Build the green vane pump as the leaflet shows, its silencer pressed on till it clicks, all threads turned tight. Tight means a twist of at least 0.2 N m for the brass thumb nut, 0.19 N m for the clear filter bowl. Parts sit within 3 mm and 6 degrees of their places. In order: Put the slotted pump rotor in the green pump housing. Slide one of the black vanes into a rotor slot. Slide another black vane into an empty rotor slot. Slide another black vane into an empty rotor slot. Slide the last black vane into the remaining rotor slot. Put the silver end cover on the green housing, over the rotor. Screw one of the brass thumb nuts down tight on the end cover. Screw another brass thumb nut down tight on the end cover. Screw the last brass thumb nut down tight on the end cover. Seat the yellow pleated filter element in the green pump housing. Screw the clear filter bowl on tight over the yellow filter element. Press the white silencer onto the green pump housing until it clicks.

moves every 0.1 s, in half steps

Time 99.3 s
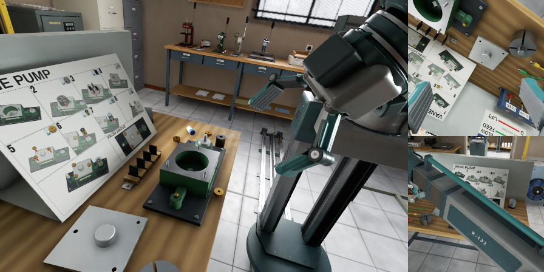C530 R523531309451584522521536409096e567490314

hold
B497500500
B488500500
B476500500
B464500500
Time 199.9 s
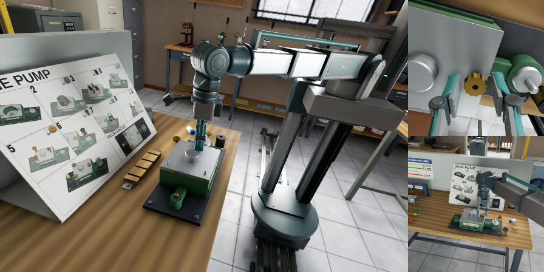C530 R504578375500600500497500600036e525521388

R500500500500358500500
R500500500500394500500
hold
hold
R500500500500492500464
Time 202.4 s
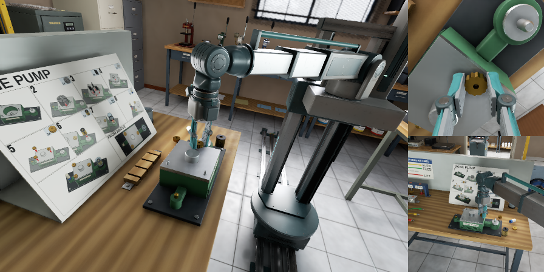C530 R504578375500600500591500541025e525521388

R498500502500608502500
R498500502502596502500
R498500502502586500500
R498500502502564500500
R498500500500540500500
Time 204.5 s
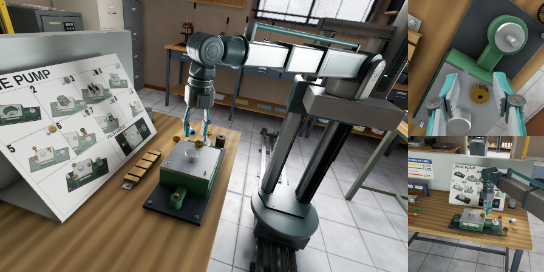C530 R500573384500600500592500540040e521518396

R459540589500358500500
R458542593500356500500
R458542593500356500500
R461540589500356500500
R462540581500360500500
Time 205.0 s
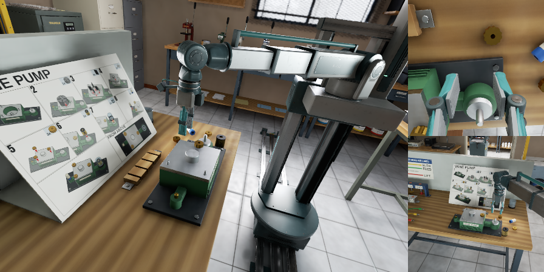C530 R492581399500600500530500595040e515524411

R470546566500374500500
R479548547500394500500
R488538529500428500500
hold
hold
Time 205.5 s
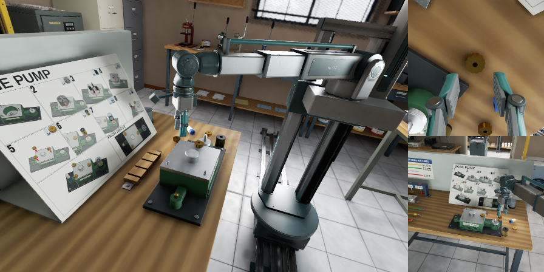C530 R487589410500600499459501591040e511531419

hold
hold
hold
R491514495500518500500
R483528489500534500500
R481542489500534500500
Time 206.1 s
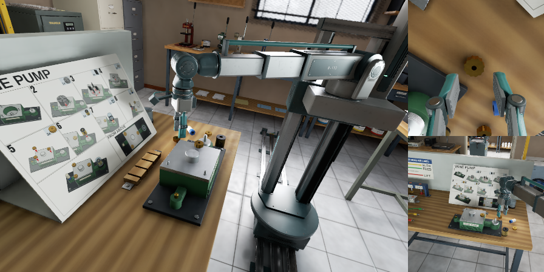C530 R487590410500600500458500591040e510533419

R485544492500522500460
R493534495
hold
hold
R500502500
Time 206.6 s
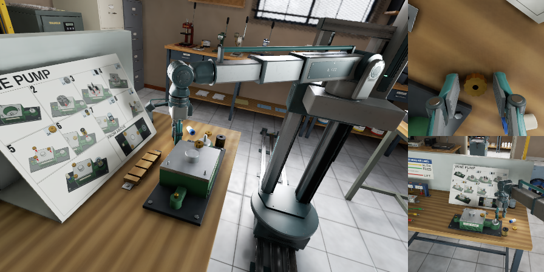C530 R485597409500600500470500595040e508538418

hold
hold
hold
hold
hold
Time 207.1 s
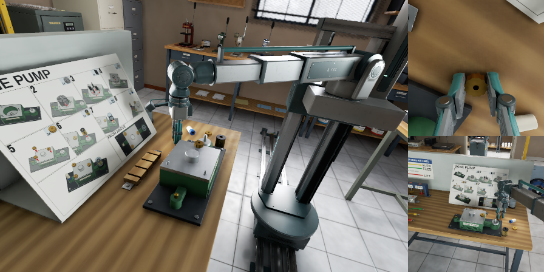C530 R485597409500600499470501595024e508538418

hold
hold
R499480494500490500500
R500458486500474500500
R501440468500438500500
R501432452500404500500
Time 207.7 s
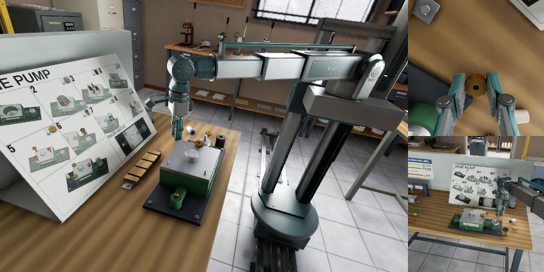C530 R485592407500600499459501591024e508534416

R499432437500376500500
R498432427500364500500
R499440423500360500500
R502448419500360500500
R500462417500358500500
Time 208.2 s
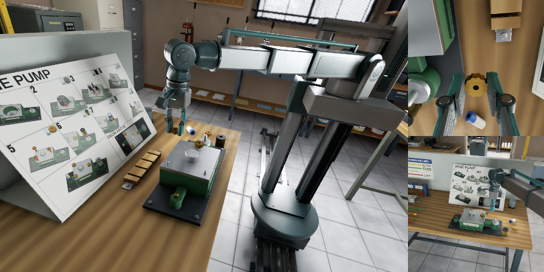C530 R485579392500600500402500520024e507523404

R500472415500358500500
R501478411500356500500
R501482407500356500500
R500482403500356500500
R500484401500356500500
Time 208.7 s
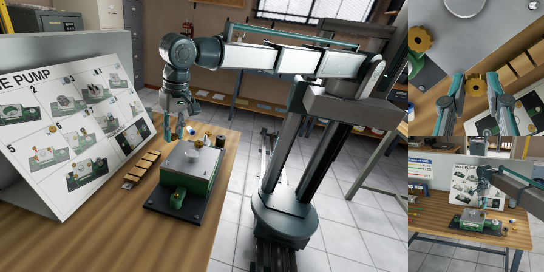C530 R485575375500600501427500432024e507519389

R500484401500356500500
R500484401500356498500
R500484405500356498500
R499486409500364498500
R500498431498394500500
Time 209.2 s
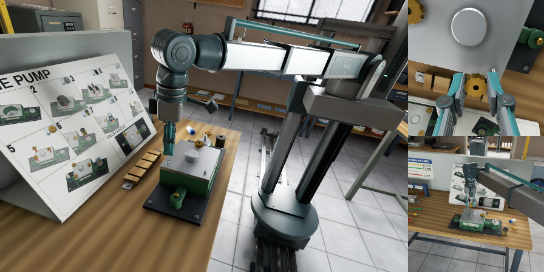C530 R485572356500600501512501401024e506516371

R501510454498430500500
R501514478
hold
R501504496
hold
hold
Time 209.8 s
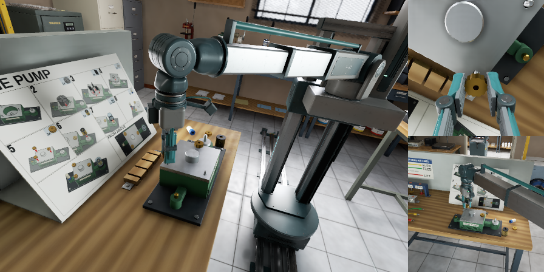C530 R485574352500600500534500406024e506518366

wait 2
R500506500
R498514500
R498522500
R498522500
R500518500
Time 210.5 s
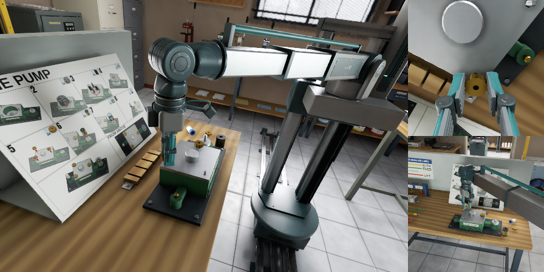C530 R485576352500600500534500406024e506520366

hold
hold
hold
R498502502502544500500
R498502502502590500500
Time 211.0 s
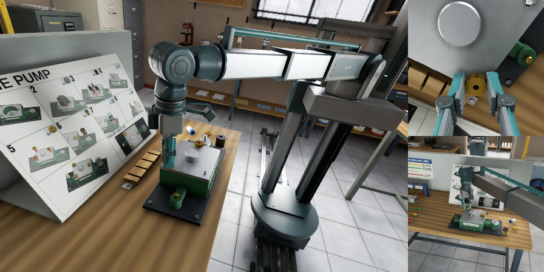C530 R485577352500600500531500405024e506521366

R498502502502630502500
R498502502500648502500
R498502502500654502500
R498502502500654502500
R498502502502656500500
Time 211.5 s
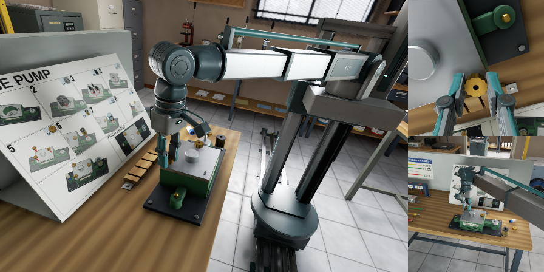C530 R485577352500600500436500423024e506521366

R498502502502656500500
R498502502502656502500
R498502502502656502500
R498502502502656502500
R498502502500656502500
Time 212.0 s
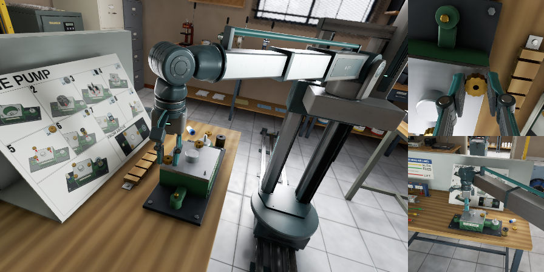C530 R485577352500600500401500515024e506521366

R498502502500656502500
R498502502500656502500
R498504502500656502500
R498504502500656502500
R498504502502656502500
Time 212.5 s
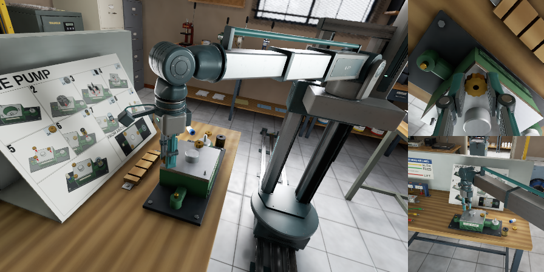C530 R485577352500600500461500592024e506521366

R498504502502656500500
R498504502502656500500
R498504502500656502500
R498504502502656502500
R498504502502656502500
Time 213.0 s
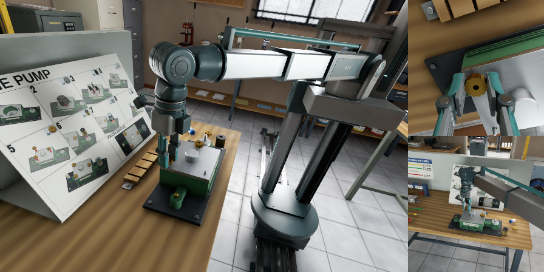C530 R485577352500600500558500581024e506521366

R498504502502656500500
R498504502500656500500
R498504502500656502500
R498504502500654502500
R498504502500654502500
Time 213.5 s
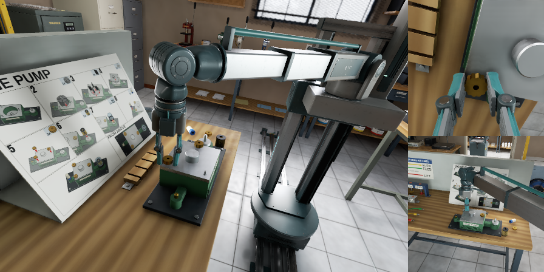C530 R485577352500600500600500493024e506521366

R498504502500650502500
R498504502502618502500
R498504502502580500511
R498504502502544500500
hold
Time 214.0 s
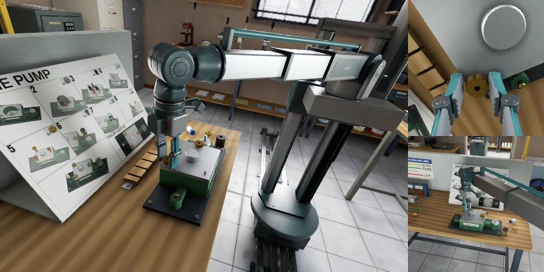C530 R485578352500600501577500436030e505521366

hold
R500498500500494502500
R500498500500454500500
R500498500500410500500
R500498500500372500500
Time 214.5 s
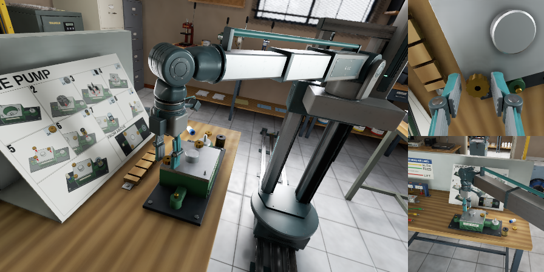C530 R485578352500600501589501455035e506521366

R500500498500354500500
R500500500500348498500
R500500500500346498500
R500500500500346498500
R500500500500346498500
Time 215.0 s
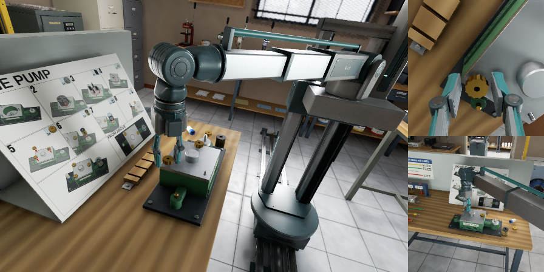C530 R485578352500600500586500551035e506521366

R500500500500344498500
R500500500500344498500
R500498500500344498500
R500498500500346500500
R500498500500346500500
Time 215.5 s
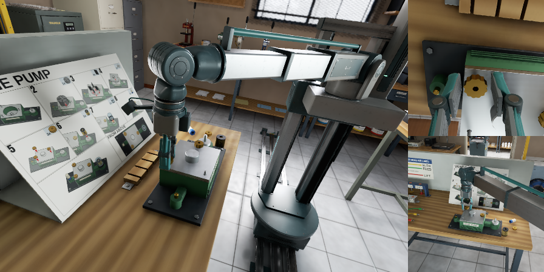C530 R485577352500600500501500600035e505521366

R500500500500344500500
R500500500500344498500
R500500500500344498500
R500500500500344498500
R500500500500346500500
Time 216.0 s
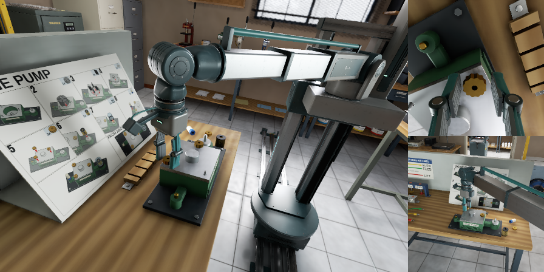C530 R485577352500600500421500561035e505521366

R500500500500346500500
R500500500500346500500
R500498500500344498500
R500498500500344498500
R500498500500344498500
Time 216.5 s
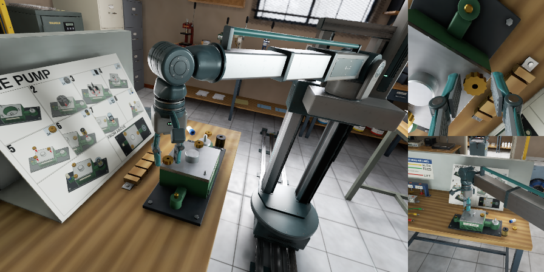C530 R485577352500600500407500464035e505521366

R500500500500344500500
R500500500500344500500
R500500500500344500500
R500500500500346500500
R500500500500352500500
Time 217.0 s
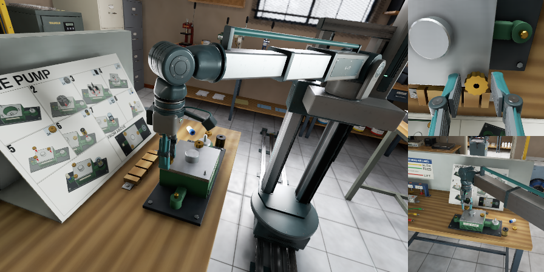C530 R485577352500600500493500400035e505521366

R500500500500390500500
hold
hold
R500500500500492500464
hold
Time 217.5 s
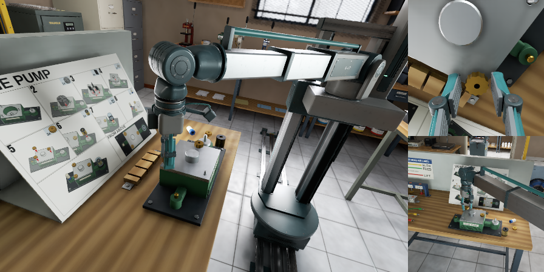C530 R485577352499600500531501405035e506521366

hold
hold
hold
hold
hold
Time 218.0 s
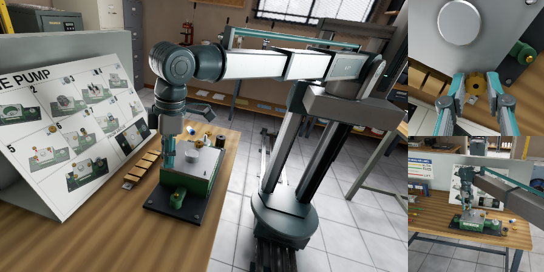C530 R485577352499600500531500405025e506521366

hold
R500500502502544500500
R500500502502590500500
R500500502500630500500
R500500502500646500500
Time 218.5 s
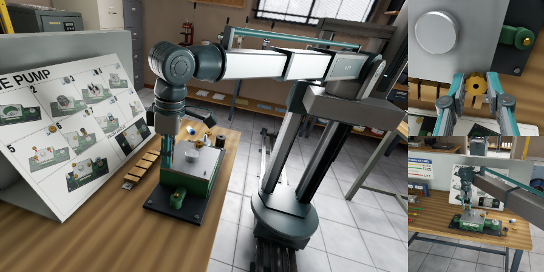C530 R485577352500600500487500401025e506521366

R500500502500650500500
R500500500500652500500
R500500500500654500500
R500500500500654500500
R498500500500654502500
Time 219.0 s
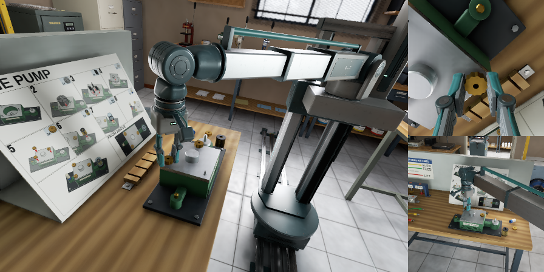C530 R485577352500600500409500458025e505521366

R498500500500654502500
R498500500500654502500
R498500500500654502500
R498500498500654502500
R496500497500654502500
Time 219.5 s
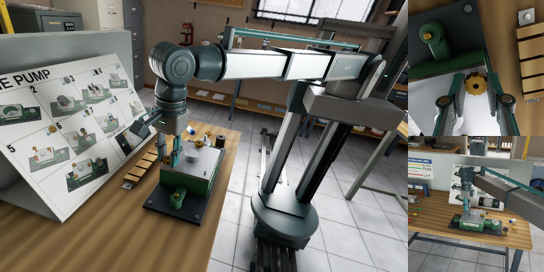C530 R485577352500600500411500546025e506521366

R496500499500654500500
R496500499500654502500
R496500499500654502500
R496500499500652502500
R496500499500652502500
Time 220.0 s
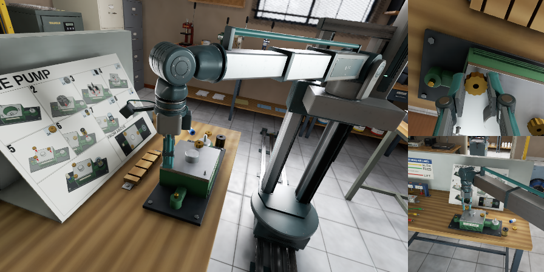C530 R486577352500600500493500600025e506521366

R496500499500654502500
R496500501500654502500
R496500501500654502500
R496500501500654502500
R496500501502654502500
